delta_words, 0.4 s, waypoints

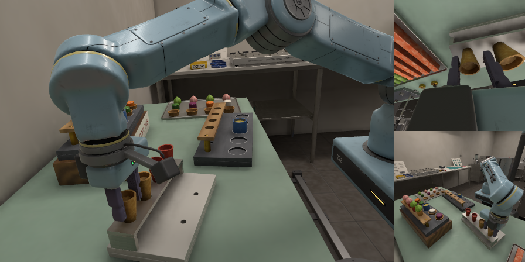R -130 245 326, 0 100 0, 26 0 97, 40. Base. Camera 1186, -3 37 93, 100 8 0

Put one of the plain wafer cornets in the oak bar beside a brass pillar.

R right 0 close 10 B500500500
